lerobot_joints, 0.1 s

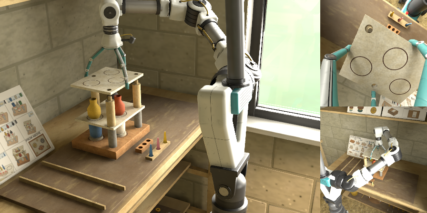R joints 127 41 -112 81 -70 95 127, 590 -210 274, 3 -6 -100, 1 100 -5, 175, tips 0 -81 202, 99 58 186, -99 57 186. Torso joints 289. Base. Camera -350 1142 887, 43 -80 -41, -88 -47 -2
{"j1.pos": 127.4, "j2.pos": 40.8, "j3.pos": -111.6, "j4.pos": 81.5, "j5.pos": -70.3, "j6.pos": 94.8, "j7.pos": 127.2, "grip.pos": 100, "thumb_x.pos": 0.0, "thumb_y.pos": -80.8, "thumb_z.pos": 202.2, "index_x.pos": 99.3, "index_y.pos": 57.9, "index_z.pos": 185.9, "middle_x.pos": -99.4, "middle_y.pos": 57.2, "middle_z.pos": 186.4, "t1.pos": 289.2, "forward.pos": 0.0, "left.pos": 0.0, "turn_left.pos": 0.0}

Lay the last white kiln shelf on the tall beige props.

{"j1.pos": 127.0, "j2.pos": 41.3, "j3.pos": -111.5, "j4.pos": 81.9, "j5.pos": -70.2, "j6.pos": 94.1, "j7.pos": 127.3, "grip.pos": 100, "thumb_x.pos": 0.0, "thumb_y.pos": -74.2, "thumb_z.pos": 203.6, "index_x.pos": 51.4, "index_y.pos": 45.0, "index_z.pos": 199.6, "middle_x.pos": -55.2, "middle_y.pos": 47.5, "middle_z.pos": 199.2, "t1.pos": 289.4, "forward.pos": 0.0, "left.pos": 0.1, "turn_left.pos": 0.0}
